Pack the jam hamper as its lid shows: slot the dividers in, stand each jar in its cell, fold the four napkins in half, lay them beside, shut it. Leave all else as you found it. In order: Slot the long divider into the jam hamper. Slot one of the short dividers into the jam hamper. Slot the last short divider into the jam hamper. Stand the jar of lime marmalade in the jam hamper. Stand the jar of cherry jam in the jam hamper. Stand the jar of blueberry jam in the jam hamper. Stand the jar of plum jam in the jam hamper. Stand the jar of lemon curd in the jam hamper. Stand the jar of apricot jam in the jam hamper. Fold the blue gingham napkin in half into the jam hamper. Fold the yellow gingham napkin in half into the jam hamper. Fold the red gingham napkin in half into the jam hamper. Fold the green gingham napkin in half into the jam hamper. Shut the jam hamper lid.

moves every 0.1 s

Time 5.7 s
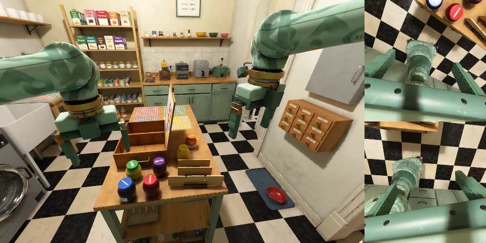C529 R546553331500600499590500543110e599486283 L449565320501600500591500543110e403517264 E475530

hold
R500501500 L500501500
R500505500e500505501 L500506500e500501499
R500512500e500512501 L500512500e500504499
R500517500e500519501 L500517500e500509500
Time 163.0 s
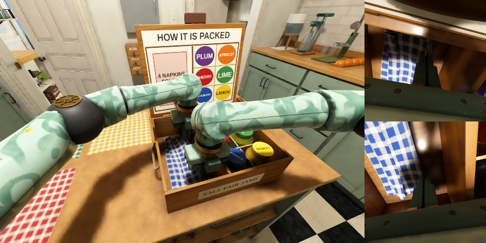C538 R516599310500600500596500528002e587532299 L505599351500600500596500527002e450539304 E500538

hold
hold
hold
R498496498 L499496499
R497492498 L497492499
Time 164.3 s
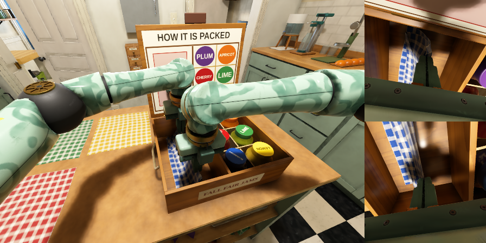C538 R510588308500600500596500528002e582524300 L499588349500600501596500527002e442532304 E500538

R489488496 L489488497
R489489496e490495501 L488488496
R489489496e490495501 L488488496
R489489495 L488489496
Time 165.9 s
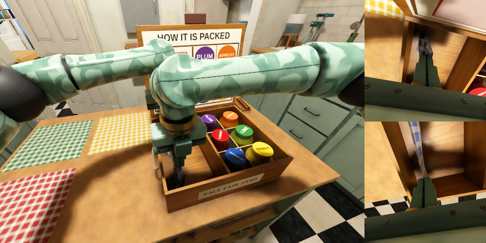C538 R498577305500600500596500528002e570516300 L487577346500600500596500527002e429525302 E500538

hold
hold
hold
hold
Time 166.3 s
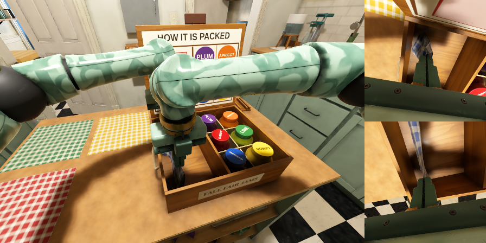C538 R498577305500600500596500528002e570516300 L487577346500600500596500527002e429525302 E500538

hold
hold
hold
hold
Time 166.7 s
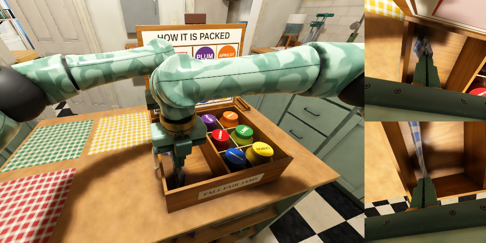C538 R498577305500600500596500528002e570516300 L487577346500600500596500527002e429525302 E500538

R503501500 L502501500
R506503501 L505502501
R509505502 L509504502
R510506502 L511506503
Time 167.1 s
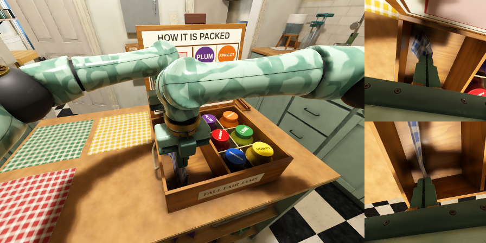C538 R501578306500600500596500528002e572517300 L490578346500600500596500527002e431526303 E500538

R510507502 L510508503
R510508502 L510508502
R510508502 L509508502
R510508502 L510508502
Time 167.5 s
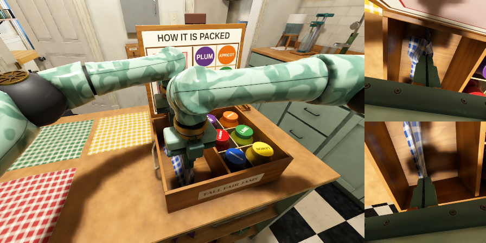C538 R505582307500600500596500528002e576519300 L494582348500600500596500527002e436528303 E500538

R510509502 L509509502
R510509502 L509509503
R509509502 L509509503
R509509501 L509509502
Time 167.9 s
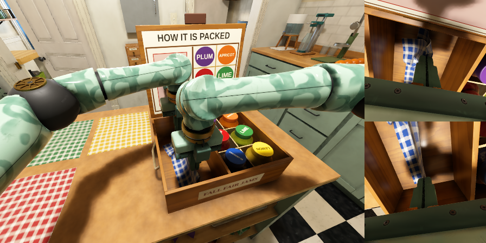C538 R509586308500600500596500528002e580522300 L498586349500600500596500527002e440531304 E500538

R508510501 L508509502
R508510502 L508510502
R508510502 L508510502
R508510501 L508510502
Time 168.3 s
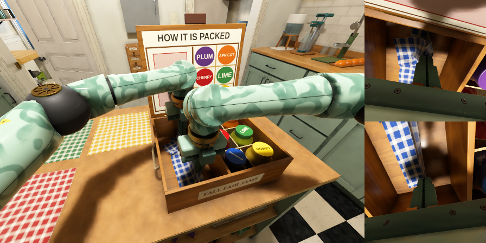C538 R512590309500600500596500528002e583526299 L502591350500600500596500527002e444534304 E500538

R508510501e507512500 L508510502
R508510502 L507510502
R508510502 L507510502
R507510501 L507510502
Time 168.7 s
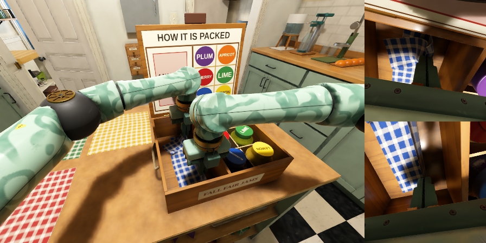C538 R515595310500600500596500528002e586530299 L505595351500600500596500527002e449536304 E500538

R506510500 L506509502
R506509501 L505508501
R505507501 L504507501
R504505500 L503505501
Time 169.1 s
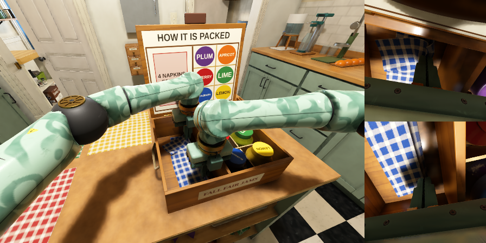C538 R518598310500600500596500528002e588533299 L507599351500600500596500527002e452539304 E500538

R502503499 L502503500
hold
hold
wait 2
R498495499 L498495499
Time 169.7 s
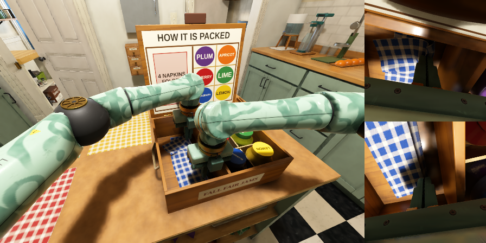C538 R518599310500600500596500528002e589533299 L507599351500600500596500527002e452540303 E500538

R495491498 L495491499
R492487497 L492487498
R491485496 L491485497
R491483496 L490483497
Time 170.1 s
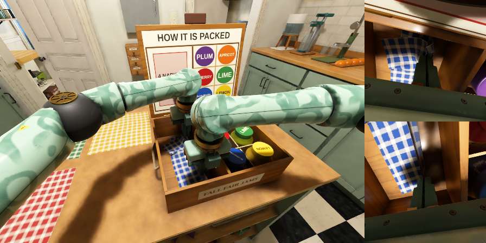C538 R515594310500600500596500528002e586530299 L505595351500600501596500527002e448537304 E500538

R491483496 L490482496
R490483497 L490482497
R490483496 L491483497
R490483496 L491483497
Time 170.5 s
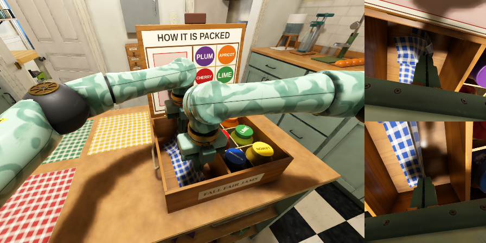C538 R511587308500600500596500528002e583524299 L501588350500600501596500527002e444532304 E500538

R490483496 L490482496
R490484496 L490483496
R490484496 L490483496
R489484496 L489484497
